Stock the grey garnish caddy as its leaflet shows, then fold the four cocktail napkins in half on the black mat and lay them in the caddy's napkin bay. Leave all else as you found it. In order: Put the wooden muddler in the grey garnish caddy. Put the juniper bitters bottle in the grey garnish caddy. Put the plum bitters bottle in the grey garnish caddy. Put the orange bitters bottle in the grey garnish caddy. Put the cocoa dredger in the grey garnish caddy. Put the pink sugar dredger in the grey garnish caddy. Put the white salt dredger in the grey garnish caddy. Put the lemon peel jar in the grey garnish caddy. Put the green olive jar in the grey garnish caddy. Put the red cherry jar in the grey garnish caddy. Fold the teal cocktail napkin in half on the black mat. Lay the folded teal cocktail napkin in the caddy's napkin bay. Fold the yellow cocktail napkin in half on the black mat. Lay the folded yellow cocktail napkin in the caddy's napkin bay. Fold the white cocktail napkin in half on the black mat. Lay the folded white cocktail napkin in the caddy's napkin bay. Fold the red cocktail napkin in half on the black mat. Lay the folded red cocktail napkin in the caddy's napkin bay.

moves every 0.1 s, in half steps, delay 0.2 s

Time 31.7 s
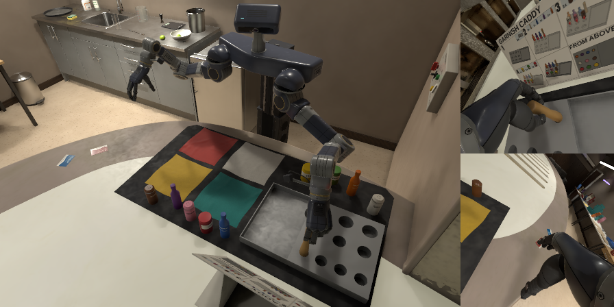C543 R384685562500600500432500426096t515488623i521606624m504606625r487607622l472604602e422689632 L561713378498600498513502599016t514472625i524442626m507441625r490457556l478458551e604695465

hold
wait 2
Lt502490498i498508498m500502500
Lt500499500i500501500m500501500
Lt500501500i500499500m500499500
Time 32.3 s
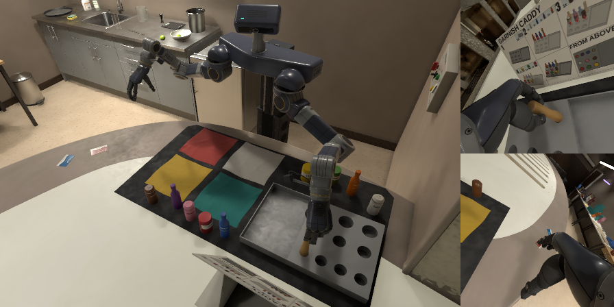C543 R384685562500600500432500426096t515488623i521606624m504606625r487607622l472604602e422689632 L561713378498600498513502599016t514473625i524442626m507441625r490457556l478458551e604695465

Lt500502500i500497500m500497500
Lt500503499i500496499m500496499
Lt501506499i500490499m500491499r500501502l500501501
Lt501513500i500483500m500484500r500502504l501502503
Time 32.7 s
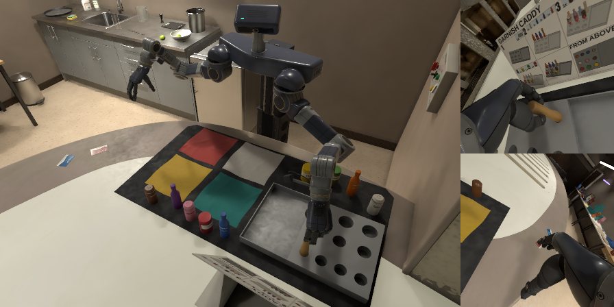C543 R384685562500600500432500426096t515488623i521606624m504606625r487607622l472604602e422689632 L561713378498600498513502599020t514475625i524440626m507439626r490457556l478458551e604695465

Lt501517500i500479500m500480500r500503505l501502505
Lt500510500r500501506
Li499493500
Lr500499503l500500502
